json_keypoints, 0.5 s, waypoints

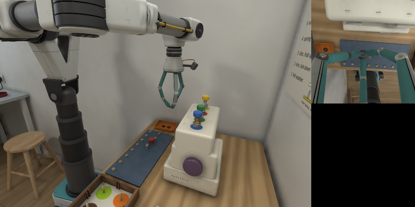R 541 -12 237, 0 0 -100, -62 -78 0, 12, tips 0 -12 198, 11 6 199, -11 7 199. Base. Camera 615 -671 500, -20 91 -36, 98 22 1
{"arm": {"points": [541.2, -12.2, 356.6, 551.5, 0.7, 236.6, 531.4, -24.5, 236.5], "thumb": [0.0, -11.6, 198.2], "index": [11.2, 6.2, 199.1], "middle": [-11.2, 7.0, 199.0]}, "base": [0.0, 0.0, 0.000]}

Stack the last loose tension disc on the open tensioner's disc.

{"arm": {"points": [626.1, -54.8, 432.4, 632.2, -46.4, 312.4, 620.3, -62.5, 312.4], "thumb": [0.0, 1.2, 193.4], "index": [-6.8, -3.8, 190.9], "middle": [6.7, -4.1, 190.9]}, "base": [0.1, -1.0, 0.000]}
